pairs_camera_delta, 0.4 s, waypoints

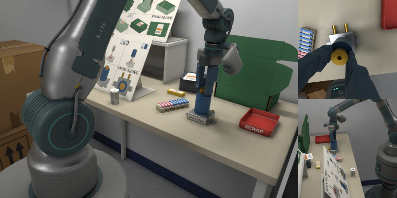R 215 -30 842, -3 91 40, 45 37 -81, 32. Camera 432, 3 -91 -41

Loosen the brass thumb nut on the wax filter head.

position x=-11 y=+0 z=-4 rotation rx=-1.0 ry=+28.6 rz=+12.8 grip=+12
